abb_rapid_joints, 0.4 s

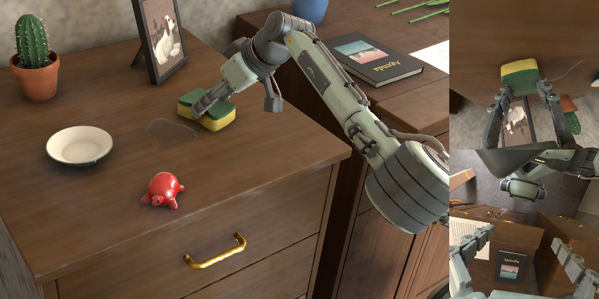R joints 160 10 -105 76 -23 107 -113, 332 34 183, 0 0 -100, 0 100 0, 116. L joints -10 125 22 95 102 -64 38, 605 461 34, 59 18 -78, -29 96 0, 47. Torso joints 226. Camera -159 981 592, 65 -48 -58, -56 -83 5
T_ROB_R: MoveAbsJ [160.1,10.3,-104.7,76.1,-22.8,107.1,-112.7], vmax, fine, tool0;
T_ROB_R: g_MoveTo 116.0;
T_ROB_L: MoveAbsJ [-10.0,124.5,22.1,95.3,102.4,-63.8,37.8], vmax, fine, tool0;
T_ROB_L: g_MoveTo 46.9;
Set_torso [226.2];

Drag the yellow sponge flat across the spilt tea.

T_ROB_R: MoveAbsJ [160.1,10.1,-104.7,76.0,-22.9,107.1,-112.7], vmax, fine, tool0;
T_ROB_L: MoveAbsJ [-3.1,115.7,18.3,93.3,100.7,-67.4,26.8], vmax, fine, tool0;
T_ROB_L: g_MoveTo 45.0;
